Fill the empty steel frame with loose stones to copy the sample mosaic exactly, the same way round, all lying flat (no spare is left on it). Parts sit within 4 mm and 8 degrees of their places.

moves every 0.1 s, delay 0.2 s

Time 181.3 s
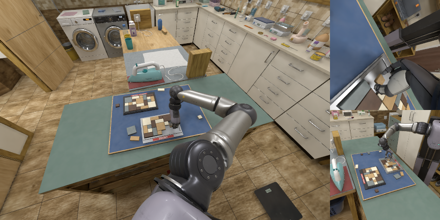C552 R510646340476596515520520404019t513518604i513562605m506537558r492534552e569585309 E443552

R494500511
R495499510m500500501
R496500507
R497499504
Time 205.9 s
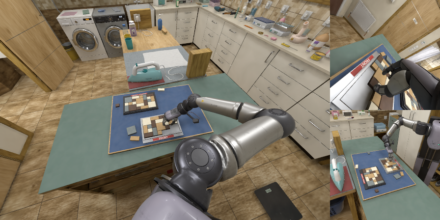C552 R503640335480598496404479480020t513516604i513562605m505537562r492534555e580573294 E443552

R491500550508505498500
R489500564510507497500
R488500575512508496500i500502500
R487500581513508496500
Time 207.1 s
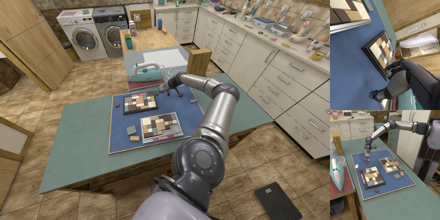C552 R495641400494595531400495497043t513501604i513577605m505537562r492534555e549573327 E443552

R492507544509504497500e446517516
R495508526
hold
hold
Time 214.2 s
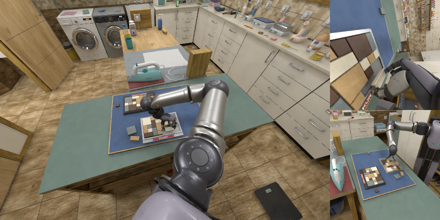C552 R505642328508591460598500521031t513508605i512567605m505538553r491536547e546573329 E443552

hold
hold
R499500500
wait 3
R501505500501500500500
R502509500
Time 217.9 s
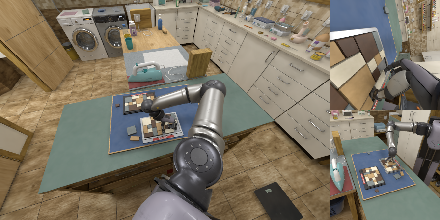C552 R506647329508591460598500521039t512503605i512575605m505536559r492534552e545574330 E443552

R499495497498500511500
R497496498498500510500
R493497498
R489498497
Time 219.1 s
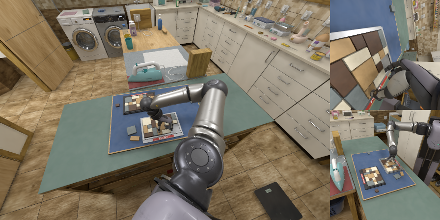C552 R499646328497591458597513521039t513504605i512576605m505536562r492534555e545573329 E443552

R506484501i501498500
R505480500i500499500
hold
hold
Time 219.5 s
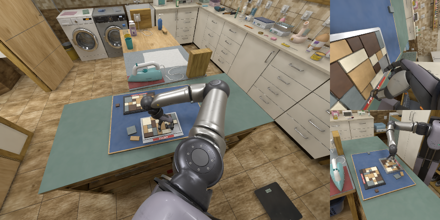C552 R501641328497591458597513521039t513504605i513574605m505536562r492534555e548573328 E443552

hold
hold
hold
R487499500503499500500t500498500i500502500
R472499500506498500500
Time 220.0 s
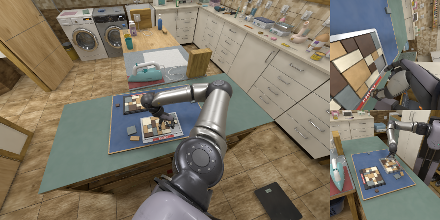C552 R501640328497591458597513521039t513504605i512574605m505536562r492534555e549573328 E443552

R451499500511497499500
R434500500515496499500
R422500500519495499500
R417500500520494500500
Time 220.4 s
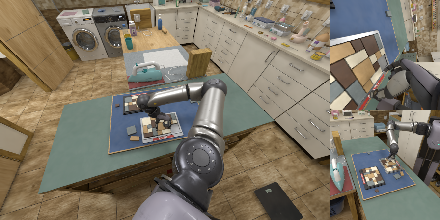C552 R493640329498593464597511523041t513502605i512576605m505536562r492534555e537572332 E443552

R416500499520494501500
R418501499520494501500
R429505499518494501500
R444508499515495501500
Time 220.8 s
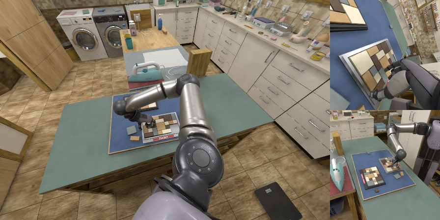C552 R465641330501599487595503532041t513502605i512576605m505536562r492534555e511571336 E443552

R464508499
hold
hold
hold
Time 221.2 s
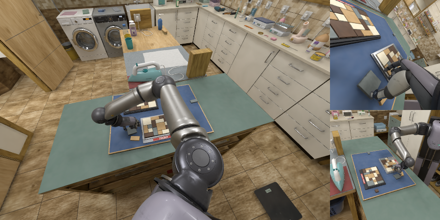C552 R451643331501600499593499536041t513502605i512576605m505536562r492534555e496572333 E443552

hold
Re494480498
hold
hold
R501507499e497500499
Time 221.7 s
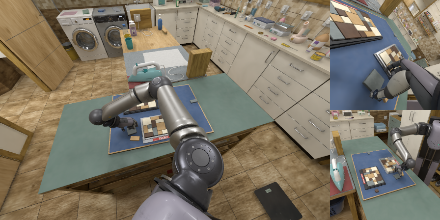C552 R450643331500600500593500536041t513502605i512576605m505536562r492534555e495572333 E443552

R501513499
R501517499e494500498
R501515499e494500498
R500510499e497500499
R500506499
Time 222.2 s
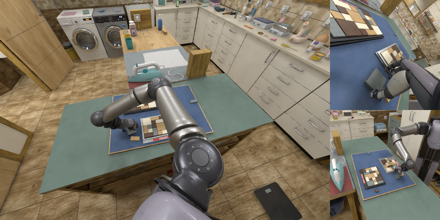C552 R450648331501600500593500536041t513502605i512576605m505536562r492534555e494573332 E443552

R500503499501500501500
hold
hold
R500499499500500500500
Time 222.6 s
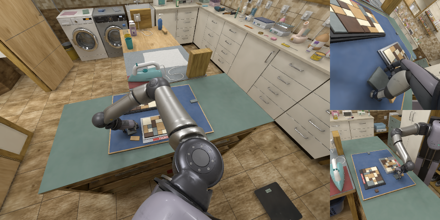C552 R450649331500600500593500536041t513502605i512576605m505536562r492534555e493572332 E443552

hold
hold
Rt500504500i500495500
Rt500511500i500494500
Rt500510500
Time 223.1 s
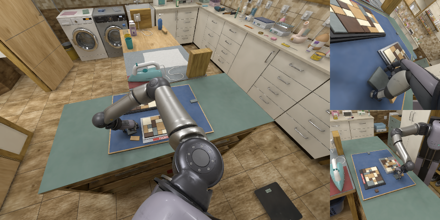C552 R450649331500600500593500536040t513503605i512575605m505536562r492534555e493572332 E443552

Rt500503500i500494500
Rt500497500i500498500
Rt500501500i501494500
Rt500508500i501491500m500500498r500500498
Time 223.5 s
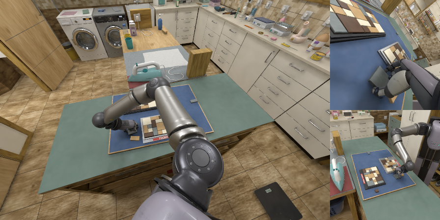C552 R450649331500600500593500536032t513509605i512570605m505536562r492534555e493572332 E443552

Rt500511499i501488499m500500497
R500499499r500500498
R500495499t501512499i501488499m500500497r500500498
R502490499m500500497r500500498
R512482499500501500500i501488499r500500498
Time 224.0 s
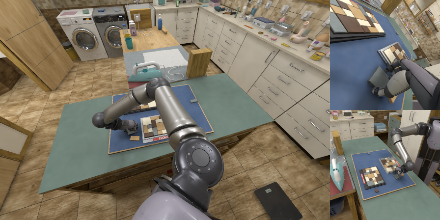C552 R450649331500600500593500536030t513509605i513568605m505536559r492534553e493572332 E443552

R526477500500502501500m500500497r500500498e527481507
R547478501500504501500e547481511
R565482501500505501500m500500498r500500498e565484511
R576489501499505501500m500500498r500500498e577495507
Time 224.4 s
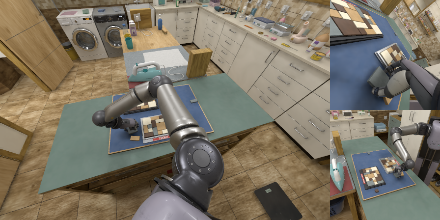C552 R455644331500600500594500535030t513509605i513568605m505537556r492534551e501568334 E443552

R581494501499506501500
R582497501499506501500
R582498501499506501500m500501499r500501499
R581499500499506501500
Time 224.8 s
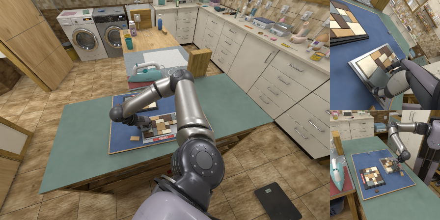C552 R480641332498600500596502529030t513509605i513568605m505537554r492534548e525567335 E443552

R579500500500506501500e593527459
R569502500500505501500e578523456
R556503500500504501500r500501499
R536503500
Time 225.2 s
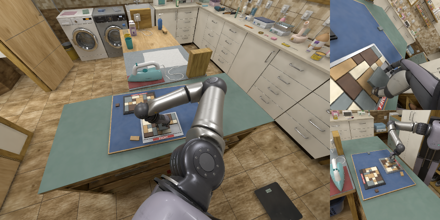C552 R502641333496600499597504524031t513509605i513568605m505538553r492535548e554575324 E443552

hold
hold
hold
hold
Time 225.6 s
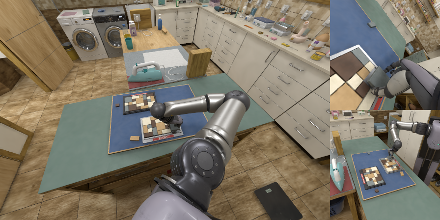C552 R513642333495600499598505521031t513509605i513568605m505538553r492536547e563577317 E443552

hold
R500503500500501499500
R499506500
R499509500
R499508500
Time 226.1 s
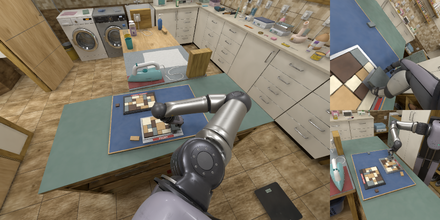C552 R514642333495600499598505521031t513509605i513568605m505538553r492536547e562577318 E443552

R499506501
R499503502
R498501502
hold
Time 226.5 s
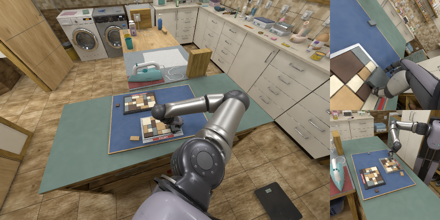C552 R514645333496600499598504520031t513509605i513568605m505538553r492536547e562577318 E443552

hold
hold
Rt501509499i501491499
Rt500503500i500497500
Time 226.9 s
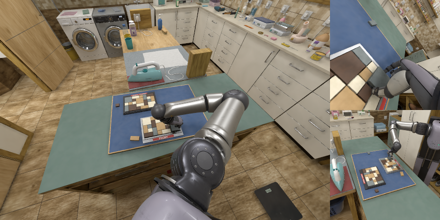C552 R514645334496600499598504520031t513509605i513568605m505538553r492536547e561577319 E443552

Rt500499500i500501500
Rt500498500i500502500
Rt500497500i500503500
Rt500496500i500504500
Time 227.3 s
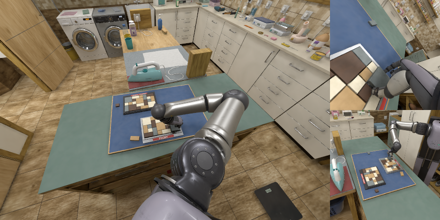C552 R513645334496600499598504520033t513508605i512569605m505538553r492536547e561577319 E443552

Ri500504500m500499504r500499504
Ri500503500m500499506r500498505
Rm500499506r500498506
R500497499m500500505r500499505
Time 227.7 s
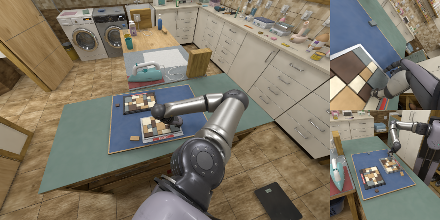C552 R513645334496600499598504520038t513504605i512573605m505537555r492535549e561577319 E443552

R500493499m500500504
R500487499r500500502
R500484499
R500486499r500500501
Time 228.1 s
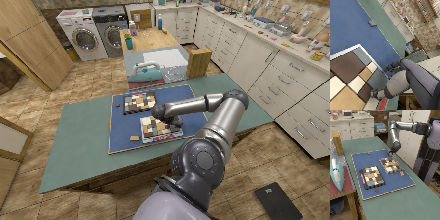C552 R514644334496600499598504520039t513504605i512574605m505536561r492534554e562577318 E443552

hold
R499496499
hold
hold
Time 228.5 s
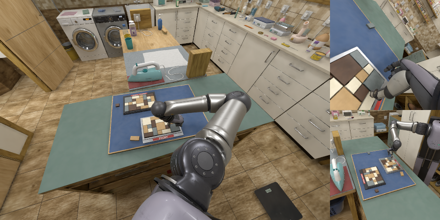C552 R514640334496600499598504520039t513504605i512574605m505536562r492534555e563577317 E443552

R517494513501500499500t499495500i500506500
R535484526501500498500t499489500i500511500e525496475
R552460537501500497500e534483465
R556440539501500496500e532470466
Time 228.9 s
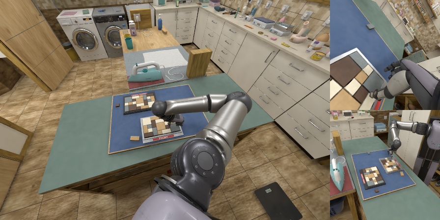C552 R519638338496600499598504520050t512496605i512583605m505536562r492534556e566578314 E443552

R543443530
R524462517
hold
hold
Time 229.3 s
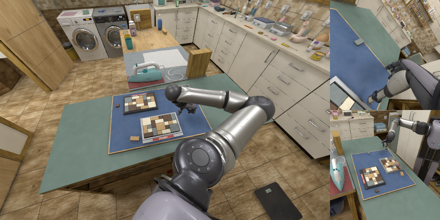C552 R532624347499600500598501520055t512493604i512585605m505536562r492534556e573571306 E443552

hold
hold
hold
hold
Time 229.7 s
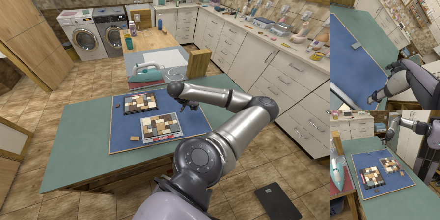C552 R533623347500600500598500520055t512493604i512585605m505536562r492534556e574571305 E443552

hold
hold
hold
hold
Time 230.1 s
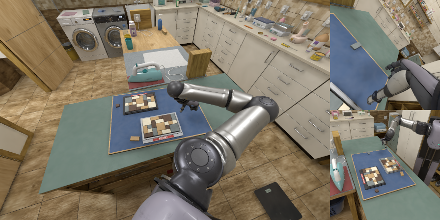C552 R533623347500600500598500520055t512493604i512585605m505536562r492534556e574571305 E443552

hold
hold
hold
hold
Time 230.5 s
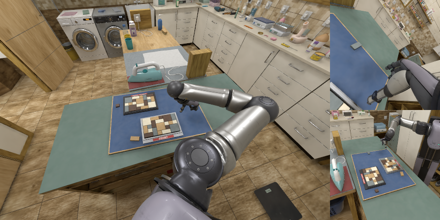C552 R532623347500600500598500520055t512493604i512585605m505536562r492534556e574571305 E443552

done
